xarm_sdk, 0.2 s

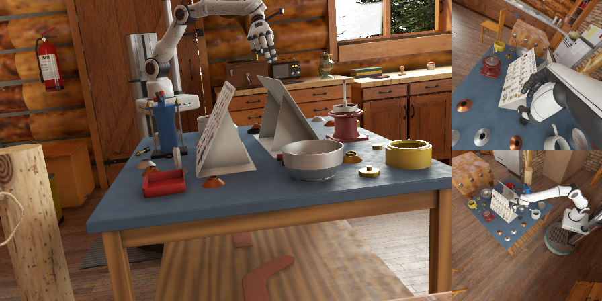R 789 290 1053, 16 11 -98, 77 -64 5, 34, tips 21 39 176, 34 94 178, 9 94 178, -14 57 94, -30 55 85. Base. Camera 2289 -787 1097, -86 45 -23, 49 87 -11
arm.set_servo_cartesian([788.6, 289.6, 1053.3, 176.8, -11.0, 51.0])
arm.set_gripper_position(214)
arm.move_thumb(21.3, 38.7, 176.4)
arm.move_index(33.6, 94.3, 177.8)
arm.move_middle(8.7, 94.2, 177.7)
arm.move_ring(-13.9, 57.4, 94.0)
arm.move_little(-30.3, 55.5, 84.8)
base.move(0.0, 0.0, 0.0)

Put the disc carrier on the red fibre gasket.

arm.set_servo_cartesian([788.5, 289.2, 1053.4, 176.9, -11.1, 51.0])
arm.set_gripper_position(211)
arm.move_thumb(21.4, 38.8, 176.4)
arm.move_index(33.6, 93.9, 178.5)
arm.move_ring(-14.2, 57.2, 94.1)
arm.move_little(-30.0, 55.5, 84.9)
base.move(-2.7, -58.3, 3.3)
